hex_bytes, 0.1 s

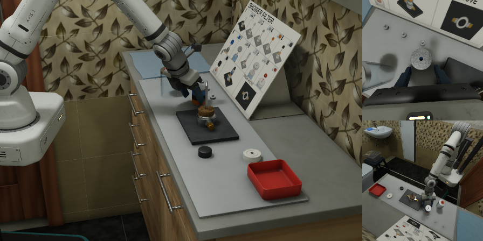R 36 702 1519, 35 88 33, 69 0 -72, 60. Base. Camera 1604, 0 46 89, 100 0 0

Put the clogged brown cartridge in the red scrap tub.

79E85C7257D881184D6D4800800800
